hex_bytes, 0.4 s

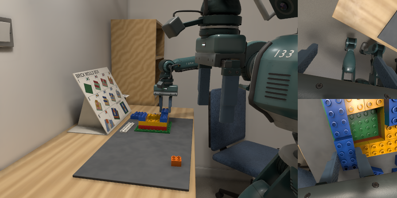R 83 282 1117, 0 100 0, -99 0 15, 30. L 117 97 417, 0 100 0, -8 0 100, 110. Base. Camera 368, 0 20 98, 100 -2 0

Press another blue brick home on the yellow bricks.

80E80189E800800800FFF800800800800800800000800800800
